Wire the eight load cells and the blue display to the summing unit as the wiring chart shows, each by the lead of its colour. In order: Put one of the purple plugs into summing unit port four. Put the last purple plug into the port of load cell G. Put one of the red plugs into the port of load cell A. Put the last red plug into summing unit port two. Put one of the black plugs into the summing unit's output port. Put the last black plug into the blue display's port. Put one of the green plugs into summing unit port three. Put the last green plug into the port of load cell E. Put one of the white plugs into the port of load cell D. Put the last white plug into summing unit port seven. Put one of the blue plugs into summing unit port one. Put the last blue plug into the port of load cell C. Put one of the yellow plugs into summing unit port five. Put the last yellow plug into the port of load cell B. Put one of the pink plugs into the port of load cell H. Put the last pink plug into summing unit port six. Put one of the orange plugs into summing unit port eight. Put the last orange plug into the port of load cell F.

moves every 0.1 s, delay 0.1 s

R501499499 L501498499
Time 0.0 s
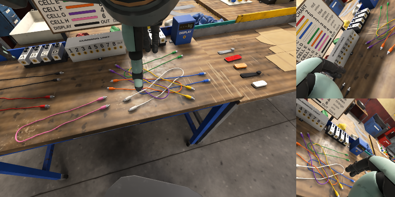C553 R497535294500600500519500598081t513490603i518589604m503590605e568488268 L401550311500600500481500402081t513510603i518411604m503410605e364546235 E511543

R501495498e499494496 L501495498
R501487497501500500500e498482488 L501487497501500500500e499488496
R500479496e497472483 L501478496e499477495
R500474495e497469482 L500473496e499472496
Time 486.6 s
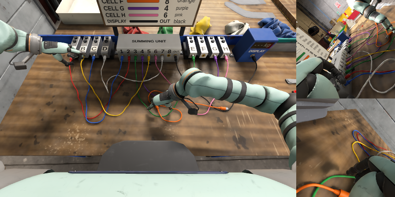C563 R511625301500600500400500500059t513490603i513585605m505536563e604584283 L428597339529595508409530472014t514479591i514442592m505463562e370549264 E500557

hold
hold
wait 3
R501487499
R502474500
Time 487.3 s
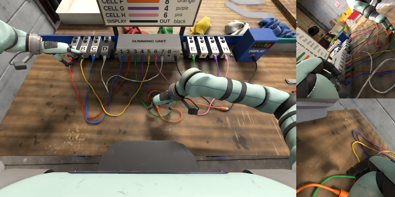C563 R511625301500600500400500500059t513489603i513585605m505536563e604584283 L428597339529595508409530472014t514479591i514442592m505463562e370549264 E500557

R506466502
R513464504500501502500t500503501i500497501
R528472509500503504500t500508501i500492496
R541482514500505505500t500510498i500489491e533483472
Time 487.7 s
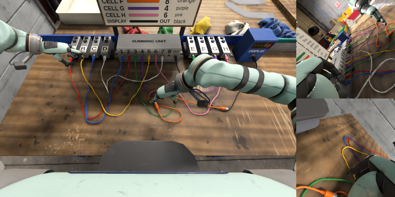C563 R515611303498600501400498501057t513490604i513584606m505536563e608575286 L429597339529595508409530472014t514479591i514442592m505463562e370549264 E500557

R548487517500506506500t500512493i500490488e534485465
R550489518500506506500t499512488i500491488
R549491518500506506500t500510488i501490493
R549491519501506505500t500511492i501490497
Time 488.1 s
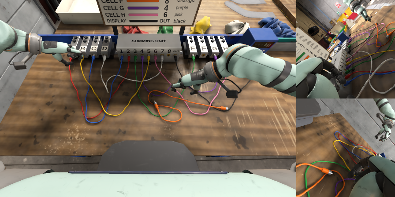C563 R535605311489599501401489510034t513506596i513569593m505536563e622567272 L428596339529595508409530472014t514479591i514442592m505463562e369549264 E500557

R549490519501506505500t501511496
R548490518501506506500t501510498i501495500
R548491518501506506500t501504499i501496500
R549491518501506505500t500501500
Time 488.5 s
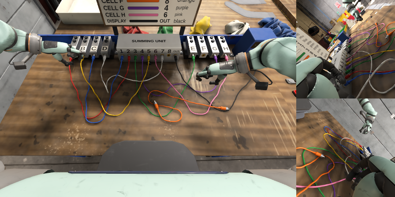C563 R556601319480598504404480519018t514518591i514560592m505536563e630560258 L428596339529595508409530472014t514479591i514442592m505463562e370549264 E500557

R548491517501506505500i500498500
R544491516501506505500t500501500
R534493512501505503500t500500499i500498500
R524496508501503502500t501505498i501494498m500500498
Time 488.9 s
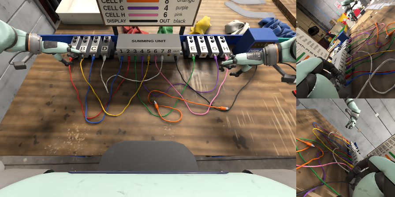C563 R575597327473596508408472526016t514518591i514558591m505536563e632557252 L428596339529595508409530472014t514479591i514442592m505463562e369549264 E500557

R512497504t500501500i500499500m499500500
Rt500505500i500497499m500500499
R500499499t500500501i499504501m500500501
hold
hold
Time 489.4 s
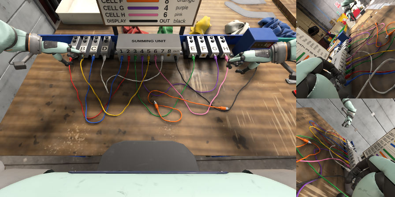C563 R580596329472595509409470528011t514522590i515555591m505536562e632557251 L428596339528595508409530472014t514479591i514442592m505463562e369549264 E500557

Ri500501500
R499499498
hold
hold
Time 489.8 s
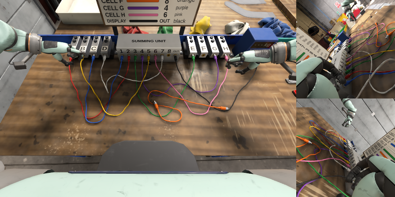C563 R579597329472596509409470528014t514521590i514558591m505536562e632557251 L428596339528595508409530472014t514479591i514442592m505463562e369549264 E500557

hold
B499500497
B498502487
B495503472
B493505458
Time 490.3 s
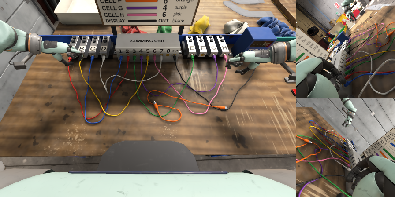C563 R579597328472596509409470528014t514521590i514558591m505536562e632557250 L428596339528595508409530472014t514479591i514442592m505463562e369549263 E500557

R500498497 B491506447
B489507438
B488508432
B487509428
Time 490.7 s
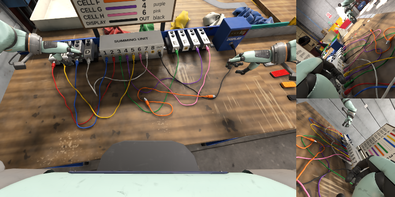C563 R579597328472596509409470528014t514521590i514558591m505536562e632557250 L428596338528595508409530472014t514479591i514442592m505463562e369549263 E500557

B487509428
B488508431
B489507437
B490507446
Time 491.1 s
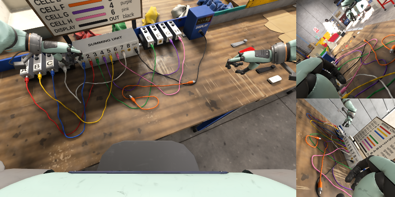C563 R579597329472596509409470528014t514521590i514558591m505536562e632557251 L428596339528595508409530472014t514479591i514442592m505463562e370549264 E500557

B493505458
B495503471
B497502486
hold
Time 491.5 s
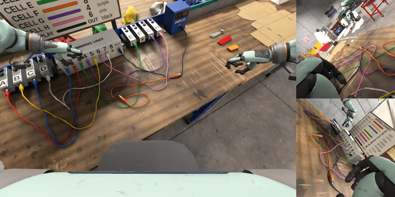C563 R579597329472596509409470528014t514521590i514558591m505536562e632557251 L428596339528595508409530472014t514479591i514442592m505463562e370549264 E500557

hold
hold
hold
hold
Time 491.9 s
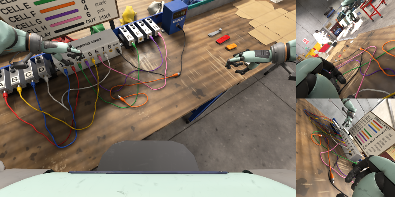C563 R579597329472596509409470528014t514521590i514558591m505536562e632557251 L428596339528595508409530472014t514479591i514442592m505463562e370549264 E500557

L510503491499496502500
L522509484498491505500
L532514477497487507500
L538517472497485509500
